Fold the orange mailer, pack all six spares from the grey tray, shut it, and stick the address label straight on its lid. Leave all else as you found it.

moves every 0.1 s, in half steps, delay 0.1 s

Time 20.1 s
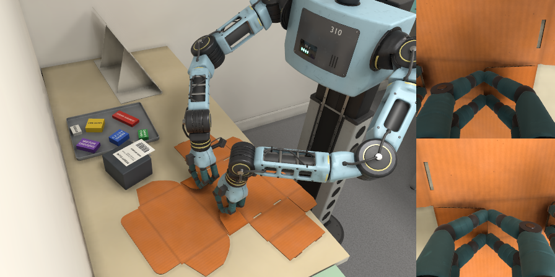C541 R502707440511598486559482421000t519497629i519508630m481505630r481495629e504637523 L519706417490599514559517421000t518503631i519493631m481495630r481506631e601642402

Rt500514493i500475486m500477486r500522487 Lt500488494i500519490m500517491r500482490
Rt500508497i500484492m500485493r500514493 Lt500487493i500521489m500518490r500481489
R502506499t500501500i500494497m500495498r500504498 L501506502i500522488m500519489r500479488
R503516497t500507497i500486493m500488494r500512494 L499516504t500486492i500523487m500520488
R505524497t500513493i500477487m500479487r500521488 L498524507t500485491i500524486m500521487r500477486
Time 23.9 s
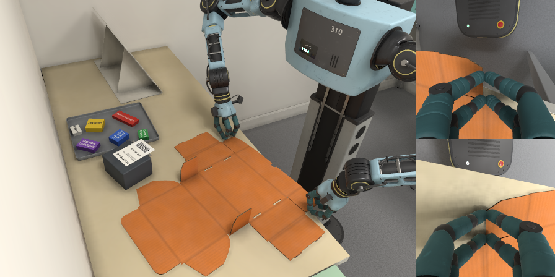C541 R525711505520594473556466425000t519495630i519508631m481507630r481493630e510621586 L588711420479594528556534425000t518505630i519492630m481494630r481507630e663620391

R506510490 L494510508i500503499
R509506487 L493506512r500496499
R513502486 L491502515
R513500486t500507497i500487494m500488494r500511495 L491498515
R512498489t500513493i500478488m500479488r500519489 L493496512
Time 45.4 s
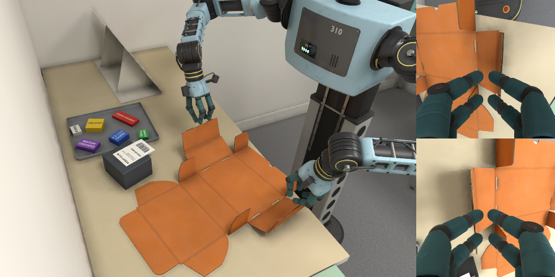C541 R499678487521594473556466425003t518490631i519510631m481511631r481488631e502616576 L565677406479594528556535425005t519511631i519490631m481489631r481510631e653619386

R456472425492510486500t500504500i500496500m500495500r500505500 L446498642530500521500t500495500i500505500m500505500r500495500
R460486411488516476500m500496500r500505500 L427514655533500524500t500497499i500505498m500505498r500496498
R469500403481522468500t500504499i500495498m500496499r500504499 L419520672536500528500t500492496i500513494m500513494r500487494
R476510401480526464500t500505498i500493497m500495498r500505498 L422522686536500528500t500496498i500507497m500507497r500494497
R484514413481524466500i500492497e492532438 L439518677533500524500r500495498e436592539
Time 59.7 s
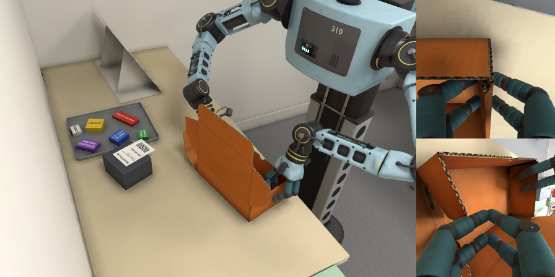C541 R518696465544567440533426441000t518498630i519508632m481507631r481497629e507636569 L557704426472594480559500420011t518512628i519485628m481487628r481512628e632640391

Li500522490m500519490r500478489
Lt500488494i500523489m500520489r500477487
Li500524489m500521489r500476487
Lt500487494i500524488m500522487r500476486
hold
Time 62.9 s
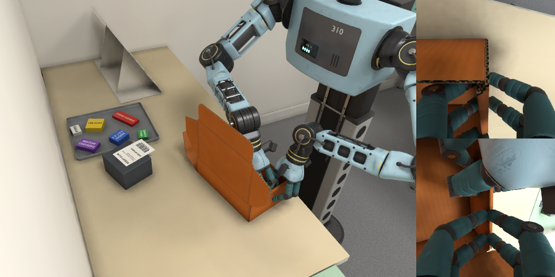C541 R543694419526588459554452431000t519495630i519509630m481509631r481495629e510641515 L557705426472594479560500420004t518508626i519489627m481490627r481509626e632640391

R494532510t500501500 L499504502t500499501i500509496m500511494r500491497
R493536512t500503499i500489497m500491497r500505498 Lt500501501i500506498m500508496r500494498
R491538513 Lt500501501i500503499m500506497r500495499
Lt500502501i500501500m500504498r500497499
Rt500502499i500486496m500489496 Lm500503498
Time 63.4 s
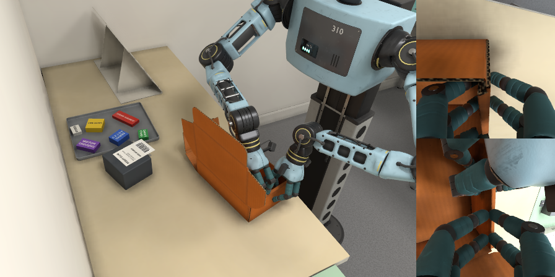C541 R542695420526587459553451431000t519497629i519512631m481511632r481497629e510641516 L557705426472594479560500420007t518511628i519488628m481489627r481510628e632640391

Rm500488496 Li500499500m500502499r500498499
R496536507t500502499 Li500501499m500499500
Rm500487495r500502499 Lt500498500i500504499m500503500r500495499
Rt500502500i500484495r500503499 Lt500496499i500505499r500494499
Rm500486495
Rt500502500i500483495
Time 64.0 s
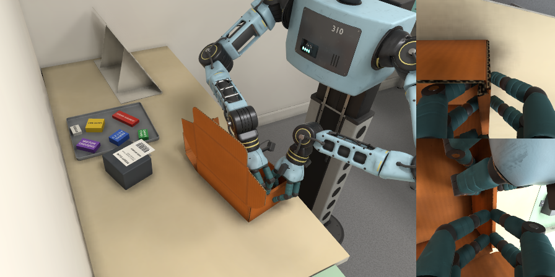C541 R542695420527587458553451431000t519499629i519513632m481512632r481499628e510642517 L557705426472594479560500420006t518511629i519488628m481489628r481511629e632640392

Lt500498500i500503499r500495499
R496536507 Lt500499500i500501500m500501500r500499500
R494538510t500499501i500486497m500489497r500499501 Lt500501500i500499500m500499500r500501500
R494540510 L498500499t500503500i500497500m500497500r500503500
R492540510t500501500i500484496m500487496r500501500 Lt500504500i500496500m500496500r500504500
Rt500502499i500482495m500485495r500503499
R496540507i500481494m500484494 Lt500503500
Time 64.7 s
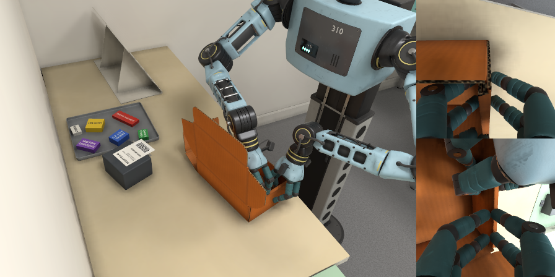C541 R542695421527587458553450431000t519499630i519515633m481514633r481498629e509642518 L557705426472594480559500420012t518514629i519486629m481486629r481514629e632640391

Lt500504501i500497501m500497501r500504501
L498500499t500504502i500496502m500496502r500504502
R496540507 Lt500504502i500496502m500495502r500504502
Lt500503501r500503501
Li500498501
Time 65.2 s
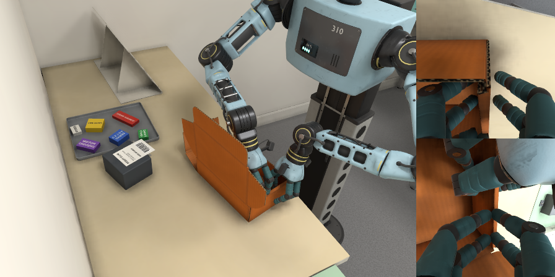C541 R541695421527586458553450431000t519500629i519515633m481514633r481500628e509642518 L557705426472594479559500420023t518520631i519481630m481481630r481519631e632640391

hold
L497502497r500501500
L497504497i500499500
hold
hold
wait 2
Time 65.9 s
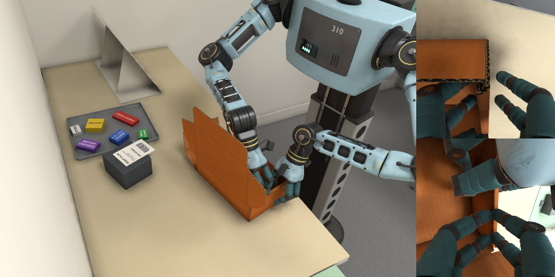C541 R541695421527586458553450431000t519500629i519515633m481514633r481500628e509642518 L557705426472594479559500420026t518521631i519479631m481480631r481521631e632640391

R494540508
R494542510
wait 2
L498496499
L500488500502502499500
L502476499507504502500
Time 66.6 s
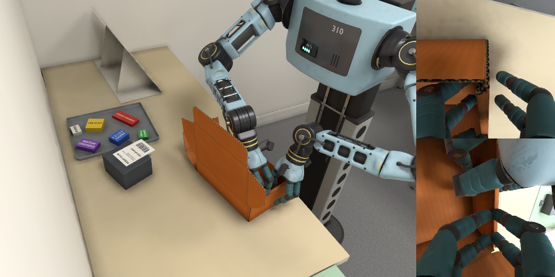C541 R541695421528586458553450432000t519500629i519515633m481514633r481500628e509642518 L557705426472594480559500420026t518521631i519479631m481480631r481521631e632640391

L506464498512506507500
L508452498520508513500
L510446497525510518500
L507446496528512520500
L507454496528514520500
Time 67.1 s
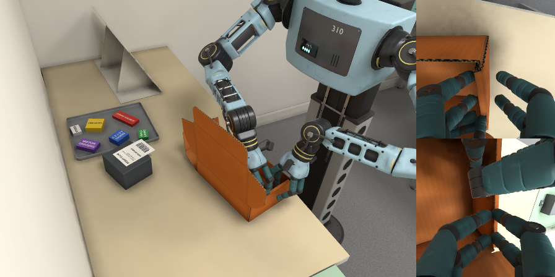C541 R541695421528586458553450432000t519500629i519515633m481514633r481500628e509642518 L559697426465593491555513418026t518521631i519479631m481480631r481521631e641633388

L506466492523512517500
L507478488518508514500
L507490486
L505500486
L503508489
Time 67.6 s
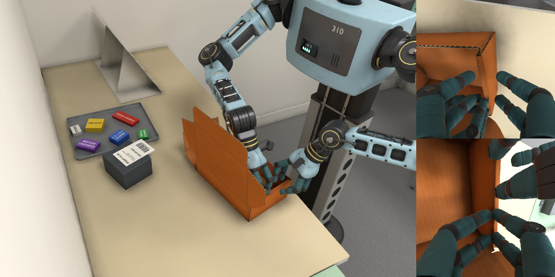C541 R541695421528586458553450432000t519500629i519515633m481514633r481500628e509642518 L560691425456590505548528417026t518521631i519479631m481480631r481521631e650625386

L500512494
L499516496
L498516499
L496514499
hold
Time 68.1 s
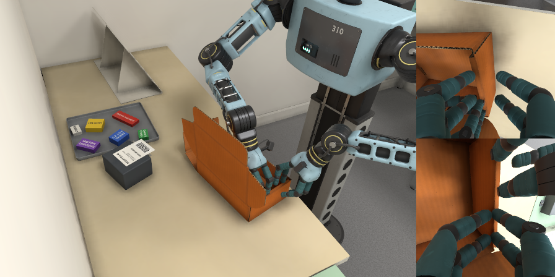C541 R541695421528586458553450432000t519500629i519515633m481514633r481500628e509642518 L561693424455589505548529417026t518521631i519479631m481480631r481521631e650625386

L498508499
L498506499
hold
Li500502500
hold
Li500503500
hold
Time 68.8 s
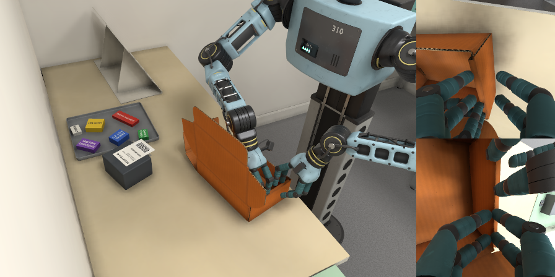C541 R541695421528586458553450432000t519500629i519515633m481514633r481500628e509642518 L561694424455589506548529417028t518521631i519477631m481480631r481521631e650625387

L497494497495498495500i500504500
L497486497487496491500
L499484496482494488500i500504499
L501486496482492486500i500504499
L500496494487494489500i500502499
L499506496i500499500
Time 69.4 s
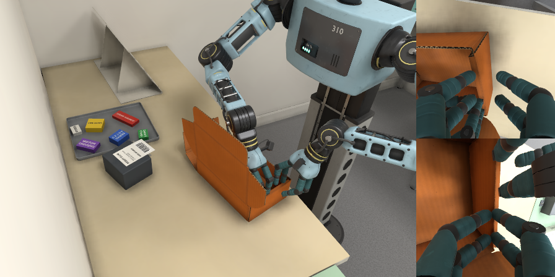C541 R541695421528586458553450432000t519500629i519515633m481514633r481500628e509642518 L561692424460592498551521417025t518521631i519480631m481480631r481521631e647627386

L497514497
L498518499
L498518499
L498520499i500498501
hold
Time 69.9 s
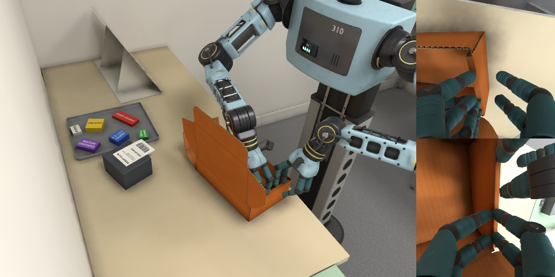C541 R541695421528586458553450431000t519500629i519515633m481514633r481500628e509642518 L561692424462592495553517417025t518521631i519480630m481480631r481521631e645628387

hold
Li500497503
hold
Li500496503
Li500496504
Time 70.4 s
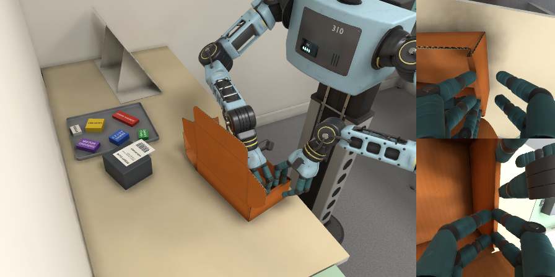C541 R541695421528586458553450431000t519500629i519515633m481514633r481500628e509642518 L561693424462592496553518417025t518521631i519480629m481480631r481521631e646628387

hold
L499520498i500495504
L498522499
hold
R496534507 L498520499i500494504
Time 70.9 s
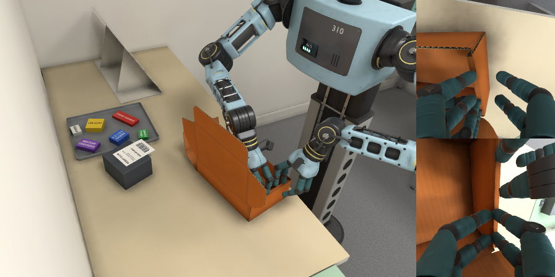C541 R541695421528586458553450431000t519500629i519515633m481514633r481500628e509642518 L561692424462592496553518417024t518521631i519481630m481480631r481521631e646628387

R493504514 L498508499i500493504
R488470526508498508500e478478510 L496494501
R470444558503498503500 L492490508
R449426592496496499500 L484490519i500494503
R430432628489498490500t500501500i500490496m500492497r500501500 L483504523493498498500
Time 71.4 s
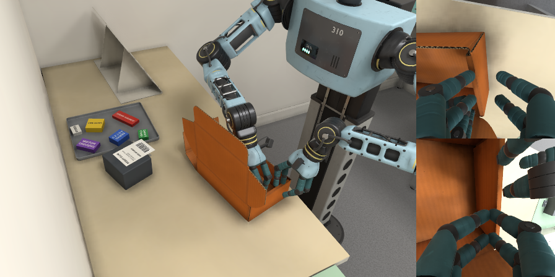C541 R539691425526588460554452430000t519498630i519509632m481509632r481497629e504639524 L561692423463593496553518417029t518521631i519476633m481480631r481521631e644629386

R419448649486498487500t500501499i500491496m500494497r500501499 L489522521491496496500i500502498
R411462659485498483500t500501499r500501499 L491540515488494493500i500504497
R408470662483498484500i500492496 L492552510485492491500i500504497
R406474663483498482500t500501500 L493554506485492489500
R407476665483498482500 L495552505485492489500i500501499
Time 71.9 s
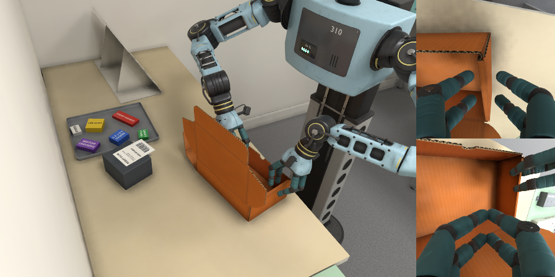C541 R525681450533582453550443435000t519497630i519509632m481507631r481494630e499634552 L558696426466593490556511418028t518521631i519478632m481480631r481521631e639634388

R407480667481498482500 L496546507485492491500
R409484666481498482500t500501499i500493497 L497536505488494493500e467524515
R413496667479498483500m500496498 L499524504e475514508
R418510668477500481500
R425532664477500481500
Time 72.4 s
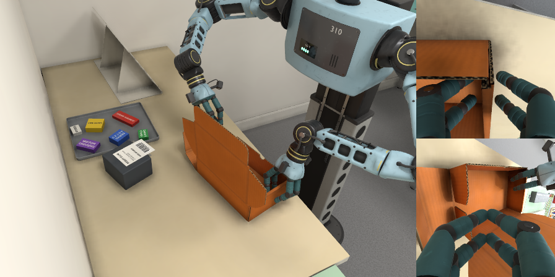C541 R508678481543571444543430443000t519496630i519508632m481507631r481494630e506618582 L557704427472594480560501420026t518521631i519479631m481480631r481521631e632640392

R434556651477500483500t500501500
R455586611480500489500 L502502499
R478608566488500493500t500500499i500494497
R496612526t500500499e493562473
R505600505r500502499
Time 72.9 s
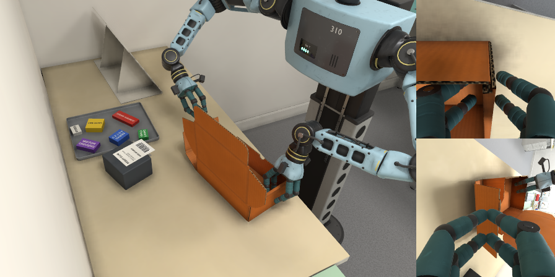C541 R496691507550557435535418455000t519495630i519508632m481507631r481494630e511616588 L557705427472594479560500420026t518521631i519479631m481480631r481521631e632641392

R508568498
hold
R504514499
hold
hold
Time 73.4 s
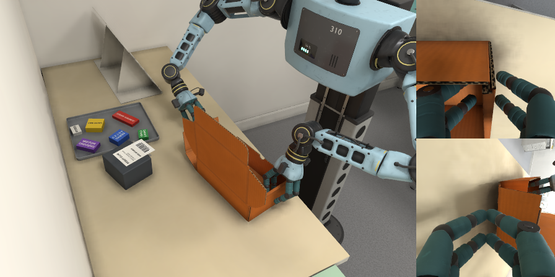C541 R497702507550557435535418455000t519495629i519508632m481507631r481494630e510621585 L557705427472594480560500420026t518521631i519479631m481480631r481521631e632641392

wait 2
Rr500503499
L504500501
L504500501500498500500
Ri500495498 L506500500
hold
L504498501500500500500
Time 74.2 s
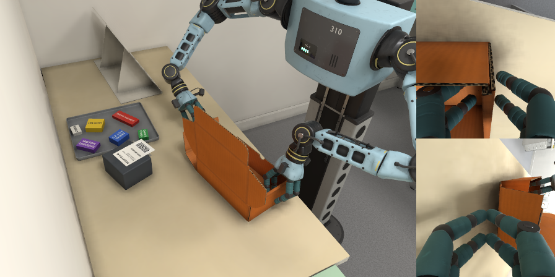C541 R497702507550557435535418454000t519495629i519508632m481507631r481494630e510621585 L557705427473594479560500420026t518521631i519479631m481480631r481521631e632641392

hold
L502500499
Ri500496498
R506502492498500501500t500498500i500498498m500498499r500501499 L500500500t500495500i500504500m500504500r500495500
R517508477498500499500t500487502i500509500m500509501r500490501 L501500502
R527514462493500496500t500474502i500523500m500522501r500477501 L501502502t500495500i500504500m500504500
R537516451489500490500t500473501i500527500m500526500r500474501 L500502500t500495500i500504500m500504500r500495500
